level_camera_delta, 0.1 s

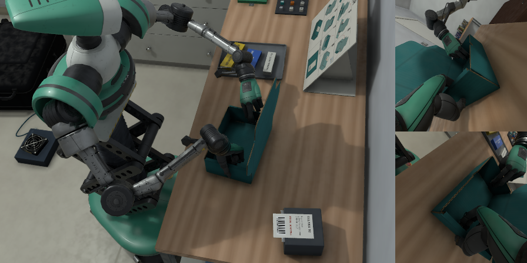R -31 1259 787, 11 90 -43, 34 37 86, 7, tips 15 35 122, 22 58 122, 5 57 122, -10 41 58, -21 40 53. L 66 1258 1014, 29 89 -35, 15 32 94, 3, tips 18 -47 118, 23 -63 126, 10 -68 125, -10 -42 55, -22 -42 51. Base. Camera 1290, -9 79 61, 99 11 0

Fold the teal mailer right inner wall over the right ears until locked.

R502501505501499500493t504534484i499492497m500489496r500501498l500501499 L500503500501500500497t507478487i497518494m495524488r499499501l500500500 B500500500
